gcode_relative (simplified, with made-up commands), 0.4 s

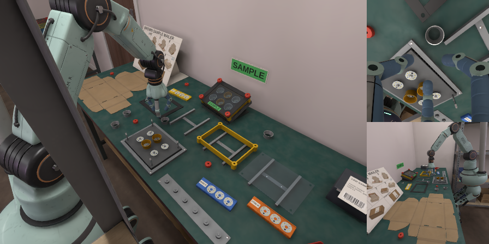R 435 179 105, 0 0 -100, 34 -94 0, 49, tips 0 -33 147, 28 16 147, -28 16 146. Base. Camera 26 -494 694, 48 59 -65, 75 -66 -4

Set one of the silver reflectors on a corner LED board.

G91 G1 X27.5 Y16.6 Z-24.7 A0.0 B-0.1 C9.2 S49.4
